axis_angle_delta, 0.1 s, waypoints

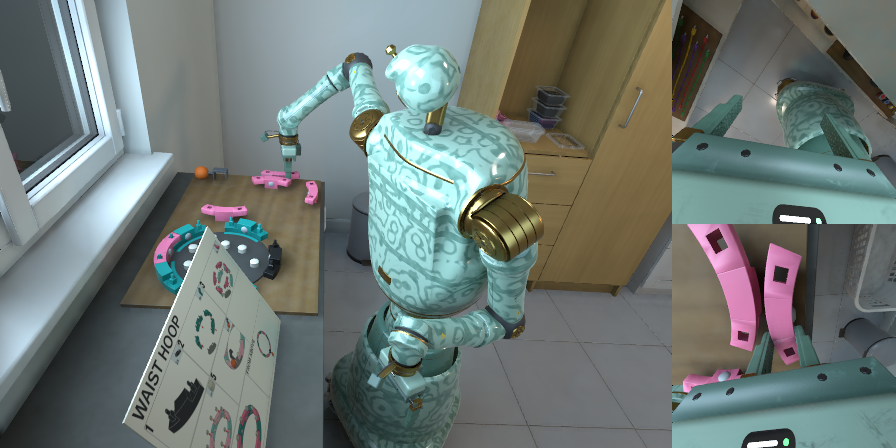R 176 -641 829, 0 1 -100, -28 -96 -1, 30. L 254 237 692, 0 0 -100, 0 -100 0, 110. Base. Camera 697 665 1533, -42 -73 -54, -89 45 8

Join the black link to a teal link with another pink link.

right position: 0.0 0.0 0.0; rotation: -0.03 -0.01 -1.00 0.5; gripper: 0.0
left position: 0.0 0.0 0.0
base: 0.0 0.0 0.0
